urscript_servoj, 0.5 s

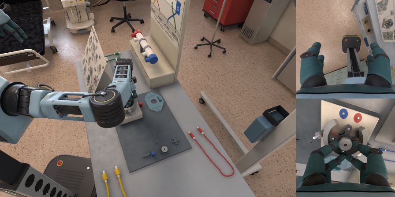R joints 40 105 -54 114 -84 73 147, 343 -474 115, 0 0 -100, 70 71 0, 26, tips 19 -21 131, 19 21 131, -19 7 128, -19 -8 128. L joints 105 35 -72 94 -75 115 -26, 446 138 356, 0 0 -100, 0 -100 0, 112, tips 19 66 131, 19 -66 131, -19 -66 131, -19 66 131. Torso joints 735. Base. Camera -233 -677 848, 62 10 -78, 16 -99 0
servoj([0.6961, 1.8376, -0.9479, 1.9916, -1.4711, 1.2769, 2.5588]) # right
rq_move(195) # right
set_thumb([0.019, -0.021, 0.131]) # right
set_index([0.019, 0.021, 0.131]) # right
set_middle([-0.019, 0.007, 0.128]) # right
set_ring([-0.019, -0.008, 0.128]) # right
servoj([1.8329, 0.6146, -1.2641, 1.6368, -1.3043, 2.0031, -0.4557]) # left
rq_move(0) # left
set_thumb([0.019, 0.066, 0.131]) # left
set_index([0.019, -0.066, 0.131]) # left
set_middle([-0.019, -0.066, 0.131]) # left
set_ring([-0.019, 0.066, 0.131]) # left
set_torso([0.735])
set_base([0.000, 0.000, 0.0000])

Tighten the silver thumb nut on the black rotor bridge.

servoj([0.6853, 1.8167, -0.9192, 2.0458, -1.4942, 1.2880, 1.3525]) # right
rq_move(186) # right
set_thumb([0.019, -0.023, 0.131]) # right
set_index([0.019, 0.023, 0.131]) # right
set_middle([-0.019, 0.020, 0.131]) # right
set_ring([-0.019, -0.021, 0.131]) # right
servoj([1.8332, 0.6150, -1.2638, 1.6382, -1.3035, 2.0032, -0.4544]) # left
set_base([0.000, 0.000, 0.0001])
